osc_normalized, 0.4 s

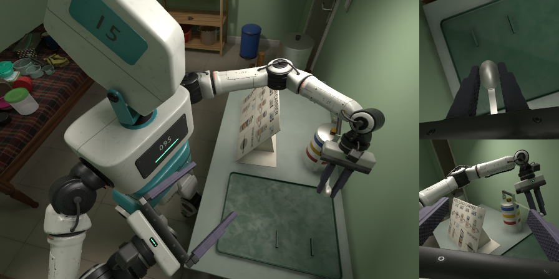R 345 -64 1275, 20 98 -7, 91 -21 -35, 128. L 597 225 1054, 7 -35 -93, -98 -18 0, 30. Base. Camera 470 -227 1732, -36 49 -79, 83 56 -3

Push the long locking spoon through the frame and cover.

[0.000, 0.000, 0.000, 0.000, 0.000, 0.000, -1.00, -0.010, 0.076, 0.002, -0.001, 0.000, 0.010, 1.00, 0.000, 0.000, 0.000]
